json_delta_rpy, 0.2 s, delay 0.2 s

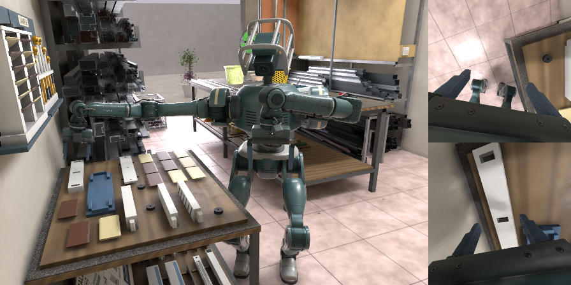R 335 -785 98, 11 -16 -98, -53 83 -20, 77. L 518 27 172, 0 0 -100, 0 -100 0, 110. Base. Camera 1437 47 532, -93 -20 -30, -20 98 -3

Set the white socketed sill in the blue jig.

{"right": {"position": {"x": 0.0, "y": -0.2, "z": -5.5}}}
